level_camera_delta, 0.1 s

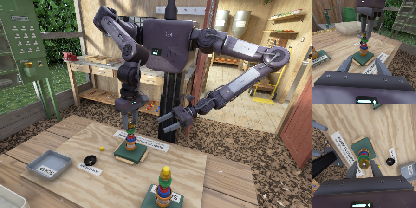R -89 367 539, -1 100 0, -67 -1 -75, 40. L 52 395 583, -90 33 -28, -30 -1 95, 70. Base. Camera 540, 2 45 89, 100 -5 0

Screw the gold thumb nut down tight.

R500501500500445499500 L500500500500500500500 B500500500
